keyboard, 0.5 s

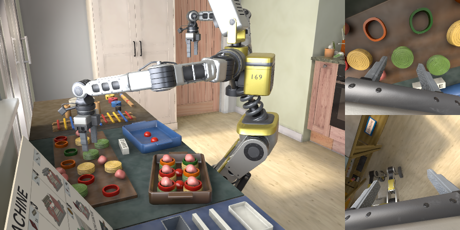R 112 191 1762, 0 100 0, 38 0 92, 110. L -316 434 1032, 0 100 0, 17 0 99, 69. Base. Camera 502, -1 30 95, 100 2 0

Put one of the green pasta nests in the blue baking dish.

L> f32 x6
